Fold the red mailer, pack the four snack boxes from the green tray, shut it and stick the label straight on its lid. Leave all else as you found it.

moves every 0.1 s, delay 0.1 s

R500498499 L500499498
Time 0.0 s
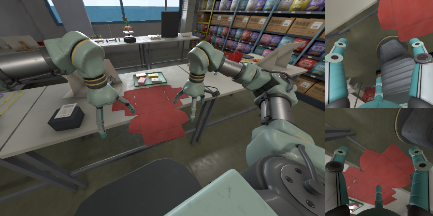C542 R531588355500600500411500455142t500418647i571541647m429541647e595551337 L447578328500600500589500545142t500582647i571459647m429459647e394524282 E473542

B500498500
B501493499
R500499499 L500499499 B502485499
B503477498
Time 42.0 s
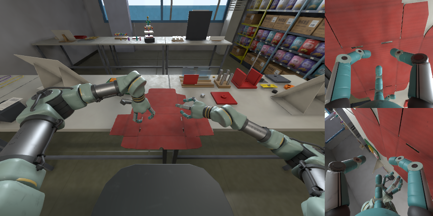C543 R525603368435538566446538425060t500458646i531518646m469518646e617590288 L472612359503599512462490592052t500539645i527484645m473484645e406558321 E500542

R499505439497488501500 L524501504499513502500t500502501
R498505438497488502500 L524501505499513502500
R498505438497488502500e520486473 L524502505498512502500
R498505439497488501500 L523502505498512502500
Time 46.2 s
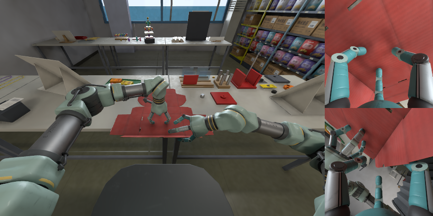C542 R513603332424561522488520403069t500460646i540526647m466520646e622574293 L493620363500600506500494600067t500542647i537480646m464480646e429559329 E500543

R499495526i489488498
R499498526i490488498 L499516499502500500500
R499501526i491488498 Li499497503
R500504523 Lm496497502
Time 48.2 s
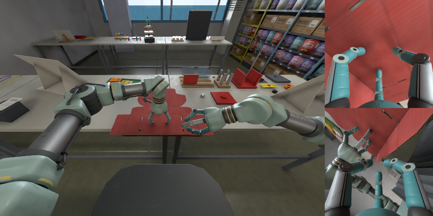C543 R526591330424561522488520403020t500479644i514508643m484509643e631565281 L492619361499600506499494600078t500545647i538475648m457475648e429558328 E500542

R525496514499501501500i513508506e505496490 L495497495500486499500i501502499m504502499
R518500515m495503502 L496499496499487499500m505503499
R516501517498501500500 L496499496499488499500
R513503519497501500500 L496498496499488500500
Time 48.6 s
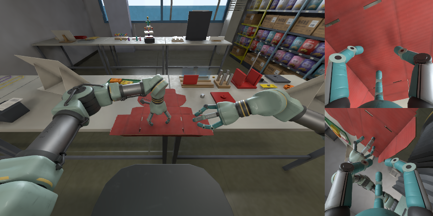C543 R537589335423560522487520403034t500475647i522512646m478513647e634562275 L491618360499600506481494598082t500548647i542475647m457475647e427558328 E500542

R509506523496502501500 L496498496500488500500
R507508525496502501500 L496498496499488500500
R507509527496502501500 L495499496499488499500
R507509527496502501500 L496499496499488499500
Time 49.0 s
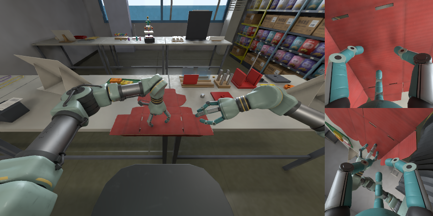C543 R542591343423560521485515402035t500474647i522513647m478513647e632564278 L490618359499600505466495594081t500548647i542476647m458476646e426559327 E500542

R507509527496503501500 L496499496500487499500
R507509526496503501500 L496498495499487500500
R507509526496503501500 L495498495499488500500
R507509526496502501500 L496499496499488500500
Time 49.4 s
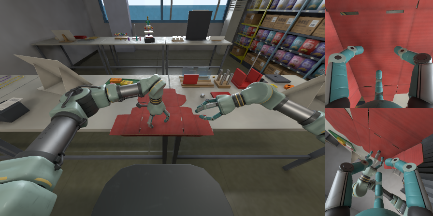C543 R545595353423560520482509402035t500474647i522513647m478513647e629566283 L489618358499600504451496587081t500548647i542476647m458476646e425560327 E500542

R507509527497502500500 L496499496500488499500
R507509527497502500500 L496499496500488499500e499509499
R508509526496502500500 L496498496499488499500
R508508526496503501500 L496499496499488500500
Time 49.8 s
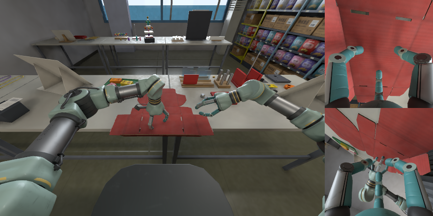C543 R548598363423560519480505402035t500474647i522513647m478513647e625568289 L487618356499600503439497579081t500548647i542476647m458476646e423562326 E500542

R507508526496503501500 L496498496499488500500
R507508526496503501500 L496498496500488500500
R507509526496502501500 L496498496499488499500
R507509527497502501500 L495499495499488499500
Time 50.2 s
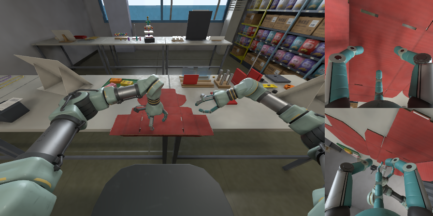C543 R551602373422560518477499403035t500474647i522513647m478513647e619569296 L486618355499600502427498569081t500548647i542476647m458476646e422564326 E500542

R507509527497502501500 L495499495499488499500
R507508527496503501500 L496499495499487500500
R507508525496502500500 L497499496499488500500
R504505516 L498499497500492500500
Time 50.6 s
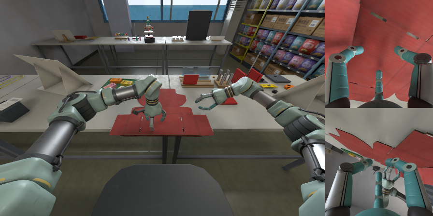C543 R554606383422560517475493404035t500474647i522513647m478513647e612570303 L485618354500600500417500556081t500548647i542476647m458476646e421565325 E500542

R501501507499501500500
R499499500500501500500
L499498499
hold
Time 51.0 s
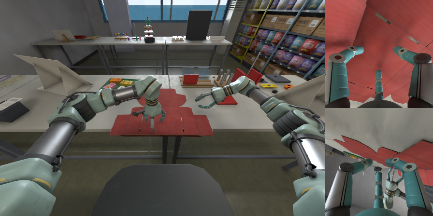C543 R555608388421560516473491404035t500474647i522513647m478513647e607570307 L485618353500600500414500550081t500548647i542476647m458476646e420566325 E500542

hold
hold
L498499499
hold
hold
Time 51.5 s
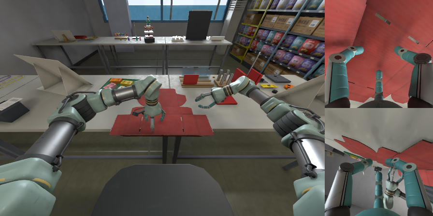C543 R555608388422560516473491404035t500474647i522513647m478513647e607570307 L484618353500600500414500551081t500548647i542476647m458476646e420566325 E500542

hold
R499500499 L499503499504500500500
R499503499 L500506498507500500500
R498505499500499500500 L500507496511500500500
R497505499 L500504495513500499500
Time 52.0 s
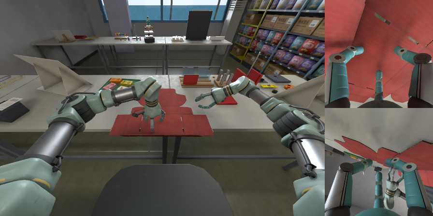C543 R555608388422560516473491404035t500474647i522513647m478513647e607570307 L484619353500600504414498551081t500548647i542476647m458476646e419567325 E500542

R497504499 L499501495514500499500e491497498
R497505499 L499501495514500500500e491491499
R498505500 L499499496514500500500e493487500
R496505500500499501500t500501500 L499499496513500500500e495488500
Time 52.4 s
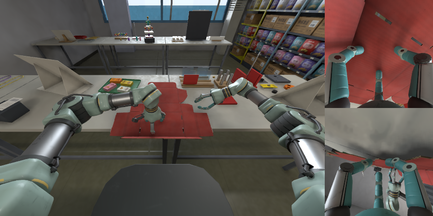C543 R555611388421560516474491404035t500474647i522513647m478513647e606571308 L485620353500598520414490550080t500548647i541476646m458476646e416566324 E500542

R487503498500495502500t500507498i492495497m508495497 L499500497509500500500e497493500
R477502495499491503500t500502500i498499500m502499500
R475501494499490503500t500508497i490494496m510494496
R477500494499491503500t500502500i500500501m500500501
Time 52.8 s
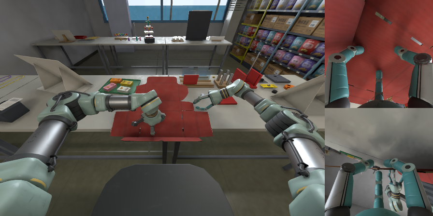C543 R551613388419558511479490403026t500479646i518510645m482510645e602572311 L485619352500595531414484548080t500548647i541476646m458476646e415562324 E500542

R481500494500493503500t500503501i498499502m502499502
R483499493500494502500t500501502i500500502m500500502 Lm501500501
R488498494t500503501i497498501m503498501
R494497494499499499500t500505500i496497500m505497500
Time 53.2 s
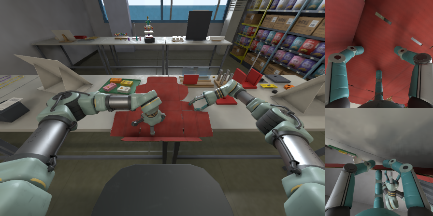C543 R544613386417555503490489401021t500482647i516509647m484509647e597573314 L485619352500595531414484548080t500548647i541476646m458476646e415562324 E500542

R497496495t500506500i495497500
R498495495t500501500i495497500
R498495495500501499500i495497500m500500499 Li500499501
R497496495t500499499i495497499
